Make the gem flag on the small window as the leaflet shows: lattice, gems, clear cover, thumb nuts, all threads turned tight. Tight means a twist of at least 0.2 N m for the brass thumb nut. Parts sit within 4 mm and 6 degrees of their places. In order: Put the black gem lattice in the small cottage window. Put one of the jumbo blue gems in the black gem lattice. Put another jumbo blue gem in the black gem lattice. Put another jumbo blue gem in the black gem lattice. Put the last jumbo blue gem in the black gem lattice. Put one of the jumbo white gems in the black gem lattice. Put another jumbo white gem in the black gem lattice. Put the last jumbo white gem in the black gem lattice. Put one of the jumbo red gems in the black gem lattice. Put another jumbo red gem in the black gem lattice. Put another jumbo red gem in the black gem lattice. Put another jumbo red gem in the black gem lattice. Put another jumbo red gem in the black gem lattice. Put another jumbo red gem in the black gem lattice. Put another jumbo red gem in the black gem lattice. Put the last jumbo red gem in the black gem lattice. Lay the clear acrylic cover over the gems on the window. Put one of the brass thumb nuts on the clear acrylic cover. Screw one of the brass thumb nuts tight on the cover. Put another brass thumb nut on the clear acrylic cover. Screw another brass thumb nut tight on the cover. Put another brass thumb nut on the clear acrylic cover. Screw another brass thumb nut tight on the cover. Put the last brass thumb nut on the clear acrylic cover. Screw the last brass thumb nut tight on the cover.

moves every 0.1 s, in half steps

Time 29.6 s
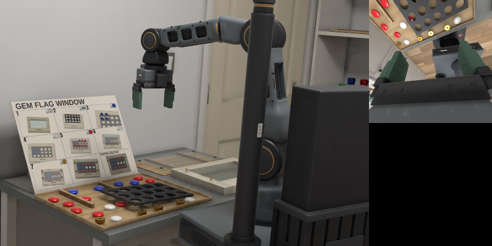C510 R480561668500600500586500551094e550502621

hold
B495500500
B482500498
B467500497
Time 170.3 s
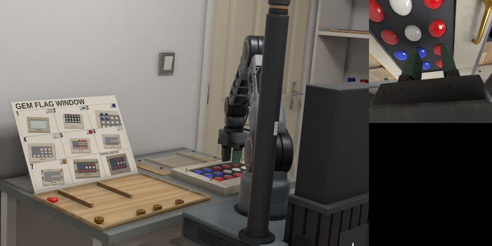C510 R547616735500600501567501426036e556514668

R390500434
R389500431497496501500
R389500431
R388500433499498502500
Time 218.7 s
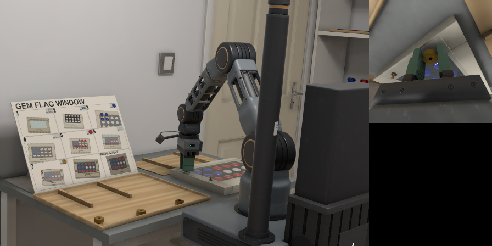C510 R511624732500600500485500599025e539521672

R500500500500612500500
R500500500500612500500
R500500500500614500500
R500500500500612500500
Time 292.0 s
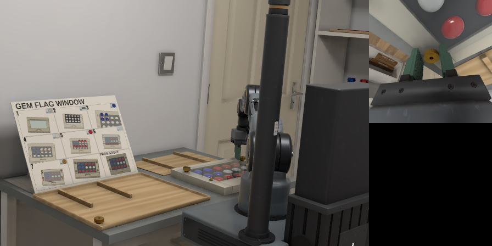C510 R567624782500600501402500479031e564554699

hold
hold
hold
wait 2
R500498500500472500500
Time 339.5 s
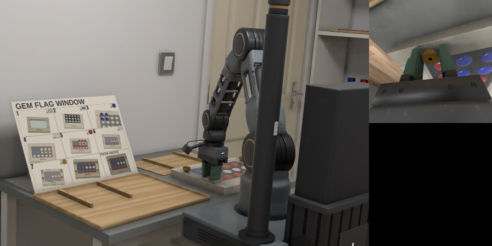C510 R532624710500600500433500574031e550510658

R500500500500392500500
R500500500500394500468
R500500500500408500500
R500500500500428500500
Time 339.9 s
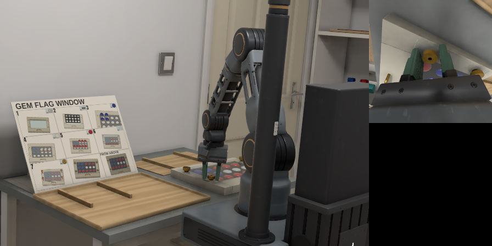C510 R532624710500600500400500508030e550510658

R500500500500460500500
R499500502500486500500
hold
hold
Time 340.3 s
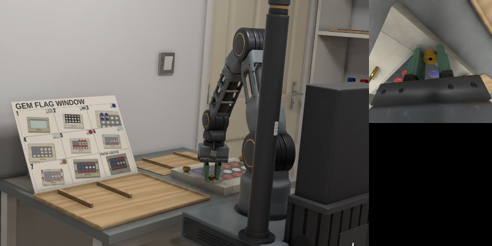C510 R532624709500600500401500489024e550510658

hold
hold
R499500502500526500500
R499500502500556500500
R499500502500580500500
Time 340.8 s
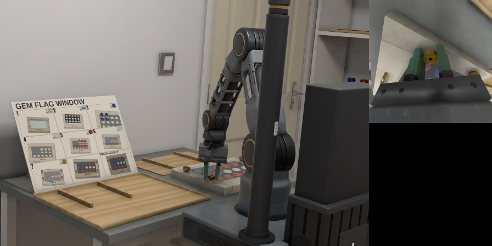C510 R532624709500600500401500516024e550510658

R499500502500596500500
R499500502500604500500
R499500502500606500500
R499500502500604500500
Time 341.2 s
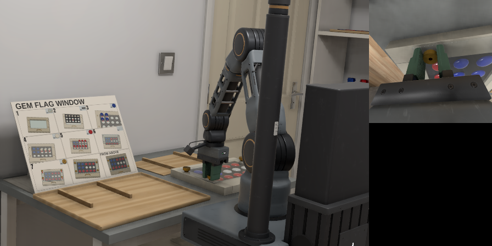C510 R532624709500600500439500579024e550510658

R499500502500604500500
R500500500500604500500
R500500500500606500500
R500500500500604500500
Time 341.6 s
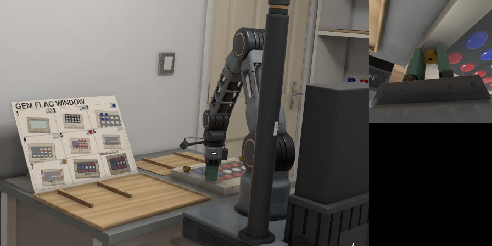C510 R532624709500600500511500599024e550510658

R500500500501604498500
R500500500501604498500
R500500500500602500500
R500500500500604500500
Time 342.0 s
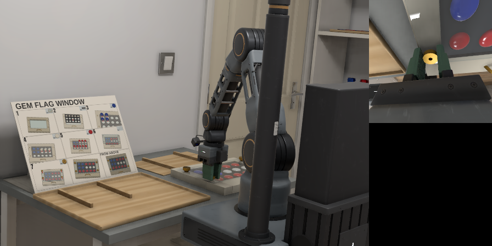C510 R532624710500600500577500564024e550510658

R500500500500602500500
R500500500500604500500
R500500500500604500500
R500500500501604498500
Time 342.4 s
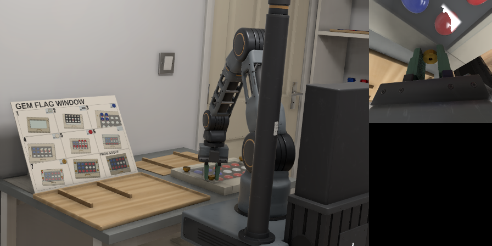C510 R532624710500600500600500492024e550510658

R500500500501600498500
R500500500500586500500
R500500500500570500500
R500500500500554500500
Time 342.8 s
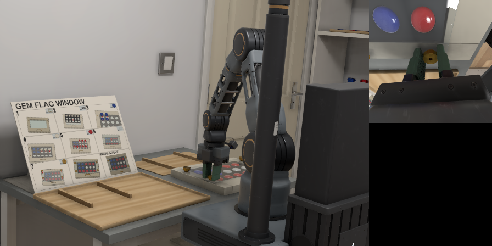C510 R532624710500600500578500438024e550510658

R500500500500546500500
R500500500500542500500
R500500500500542500500
R500500500500542500500
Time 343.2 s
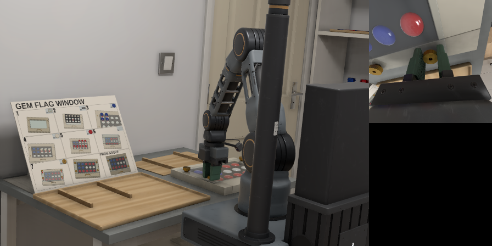C510 R532625710500600500554500416024e550510658

R500500500500542500500
R500500500500542500500
R500500500500542500500
R500500500500542500500
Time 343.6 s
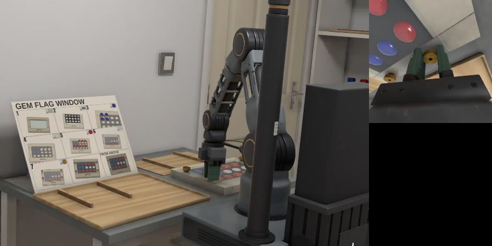C510 R532625709500600500526500403024e550510658

R499500502500542500500
R499500502500542500500
R499500502500542500500
R499500502500542500500
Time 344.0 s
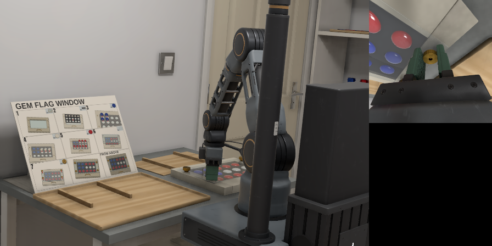C510 R532625709500600500495500400024e550510658

R499500502500542500500
R499500502500532500500
R500500500500488500500
hold
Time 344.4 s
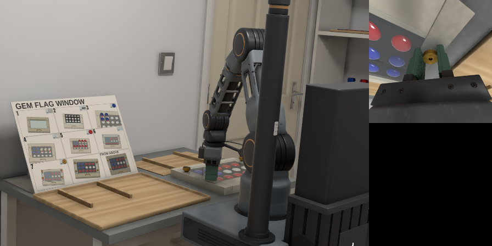C510 R532625709500600500488500401024e550510658

hold
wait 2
R500500500500506500500
R500500500500514500500
R500500500500524500500
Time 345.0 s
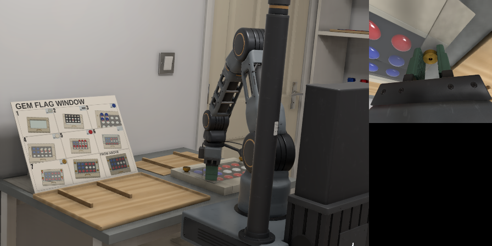C510 R532625709500600500485500401024e550510658

R500500500500530500500
R500500500500528500500
R500500500500522500510
R500500500500514500500
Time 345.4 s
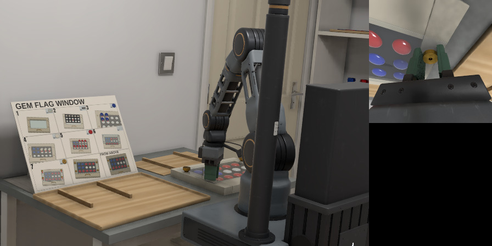C510 R532625709500600500469500405024e550510658

hold
hold
hold
hold
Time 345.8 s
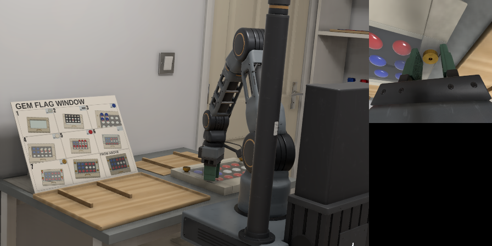C510 R532625709500600500466500406034e550510658

R500498500
R500484500
R500468500
R500450500
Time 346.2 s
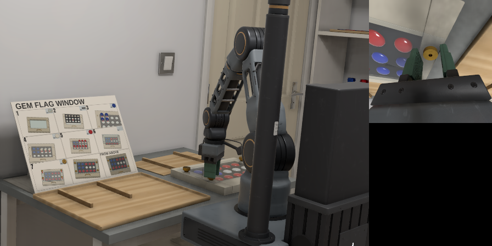C510 R532621709500600500466500406034e551508656

R500436500
R500422500
R499412502
R501410503
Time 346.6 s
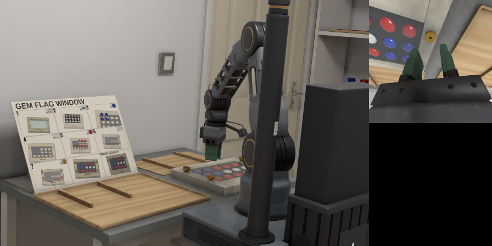C510 R532605709500600501466501406034e554504645

R500416500
R500434500
R499456502
R500480500
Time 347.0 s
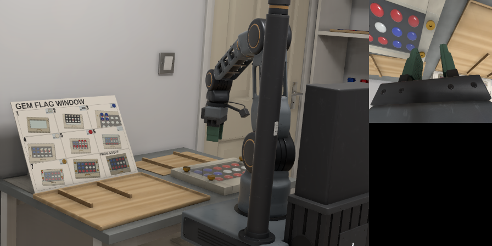C510 R532590709500600500466500406034e557503638

R500494500
R500500500
hold
hold
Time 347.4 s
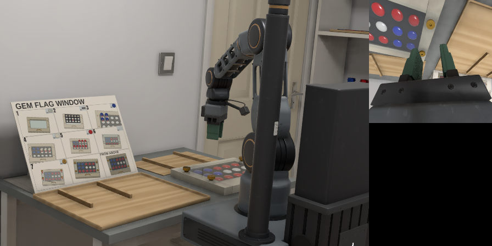C510 R532590710500600500466500406034e557503638

hold
hold
hold
hold
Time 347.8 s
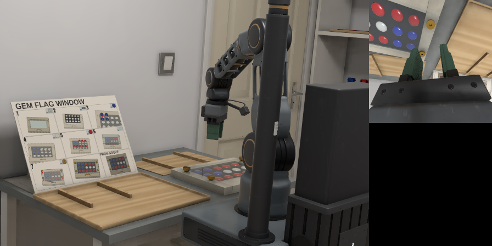C510 R532590710500600500466500406034e557503638

done
